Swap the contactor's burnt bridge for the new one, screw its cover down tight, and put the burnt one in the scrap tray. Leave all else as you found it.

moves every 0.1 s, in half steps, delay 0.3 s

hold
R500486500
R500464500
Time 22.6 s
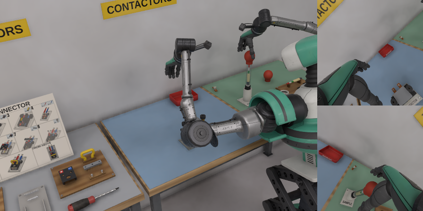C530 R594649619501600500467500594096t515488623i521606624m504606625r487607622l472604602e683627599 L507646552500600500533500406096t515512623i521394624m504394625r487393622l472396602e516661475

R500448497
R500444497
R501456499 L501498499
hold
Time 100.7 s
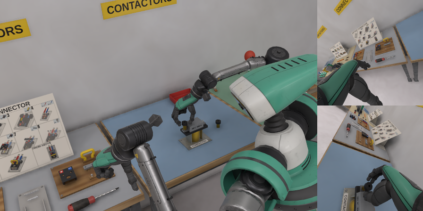C530 R509691538500600500400500505032t515523624i524570626m506570626r490540563l479539557e612639569 L456646410500600500581500442096t515512623i523394624m506394625r490460566l479461560e507662352

R500500500500616500500e407446442
R500500500500618500500l501500500
R500500500500618500500
R500500497500618500500e406488441
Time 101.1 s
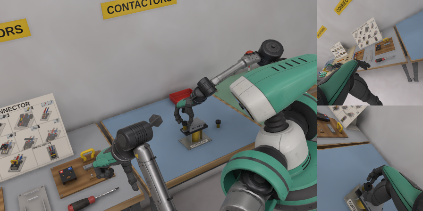C530 R509690538500600500429500570032t515523624i524570626m506570626r490541566l478539559e601627562 L456646409500600500581500442096t515512623i523394624m506394625r490460566l479461560e507662351

R500500497499616499500
R501500499499616499500
R501502499499616499500e434520461
R500502500499616499500
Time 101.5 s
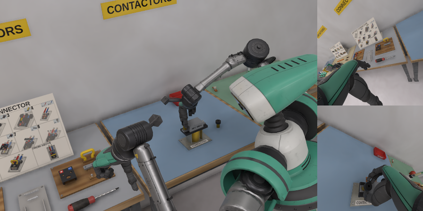C530 R509690538499600500502500600032t515523624i524570626m506570626r490541566l479539560e583622551 L456646410500600500581500442096t515512623i523394624m506394625r490460566l479461560e507662352

R500500500499616501500
R501500501499616501500
R501500501499616501500e482526501
R501500501497616500500
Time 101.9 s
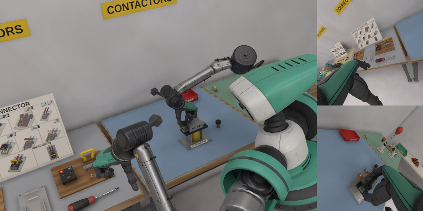C530 R509690538500600501573500568032t515523624i524570626m506570626r490541566l479539560e569625543 L456646410500600500581500442096t515512623i523394624m506394625r490460566l479461560e507661351

R500500500497614500500i500499500m500499500
R501502501500614500500t500505500i500494500m500495500
R501504501500616500500m500495500e536500537
R503502500499590501500i500494500m500494500
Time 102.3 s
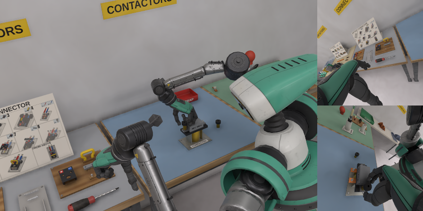C530 R509691538499600501600501494032t515523624i524571626m506570626r490541566l479539560e565631543 L456646410500600500581500442096t515512623i523394624m506394625r490460566l479461560e507661351

R501498499499546501500t500499500i500497500m500497500
Rt501504499i500498499m500499499
Rt501510497i499497498m500498498r500500497l500500498
Rt502515496i499495498m500495497
